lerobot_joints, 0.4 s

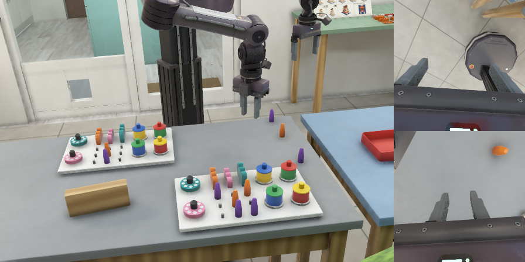R joints 76 23 -102 93 -73 -14 52, 425 -62 95, 0 0 -100, 95 30 0, 37. L joints -6 104 -22 134 -60 -8 130, 282 350 172, 0 0 -100, 0 -100 0, 110. Torso joints 815. Base. Camera 1337 -871 686, -74 48 -47, 57 82 -5
{"right_j1.pos": 75.9, "right_j2.pos": 23.0, "right_j3.pos": -102.0, "right_j4.pos": 93.3, "right_j5.pos": -73.2, "right_j6.pos": -14.0, "right_j7.pos": 52.2, "right_grip.pos": 34, "left_j1.pos": -6.1, "left_j2.pos": 104.3, "left_j3.pos": -21.6, "left_j4.pos": 134.4, "left_j5.pos": -59.5, "left_j6.pos": -8.3, "left_j7.pos": 130.1, "left_grip.pos": 100, "t1.pos": 815.5, "forward.pos": 0.0, "left.pos": 0.0, "turn_left.pos": 0.0}

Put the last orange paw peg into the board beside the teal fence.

{"right_j1.pos": 76.8, "right_j2.pos": 5.5, "right_j3.pos": -103.9, "right_j4.pos": 70.0, "right_j5.pos": -71.0, "right_j6.pos": -7.3, "right_j7.pos": 54.5, "right_grip.pos": 34, "left_j1.pos": -6.0, "left_j2.pos": 104.3, "left_j3.pos": -21.5, "left_j4.pos": 134.6, "left_j5.pos": -59.6, "left_j6.pos": -8.3, "left_j7.pos": 130.3, "left_grip.pos": 100, "t1.pos": 815.4, "forward.pos": 0.0, "left.pos": -0.2, "turn_left.pos": 0.0}
